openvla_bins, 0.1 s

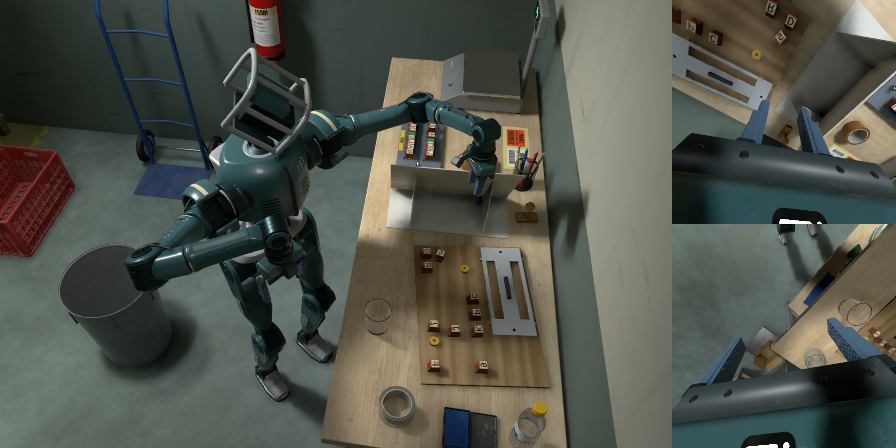R -131 153 1469, 3 65 76, 72 -54 43, 110. L 416 -116 1729, 3 65 76, -21 -74 64, 39. Base. Camera 1560, -3 -65 -76

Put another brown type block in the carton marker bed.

128 128 128 128 128 128 255 123 144 123 127 119 117 90 128 128 128
